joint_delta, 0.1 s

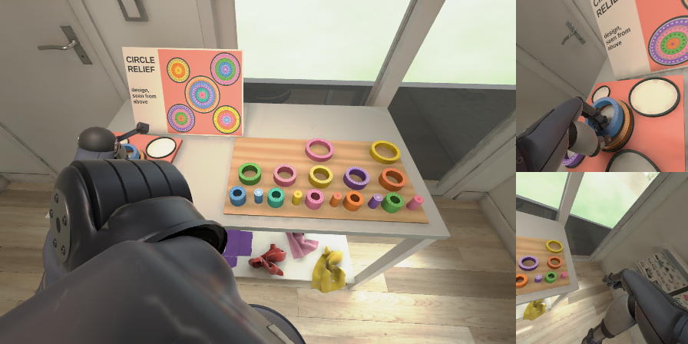R joints 91 35 -64 117 -115 105 -108, 499 -101 348, 0 0 -100, 100 0 0, 96, tips 15 -12 123, 21 106 124, 4 106 125, -13 107 122, -28 104 102. L joints -37 16 73 115 18 -77 36, 86 690 65, 0 9 -100, -4 -100 -9, 7, tips 14 -35 124, 25 -56 126, 6 -58 126, -10 -43 56, -22 -42 50. Torso joints 706. Base. Head 49 52. Camera 99 57 610, 40 47 -79, 75 -66 0

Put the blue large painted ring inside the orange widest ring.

L502495499496497513499493t502482493i498509497m499508496r500500500l500500500 B500500500
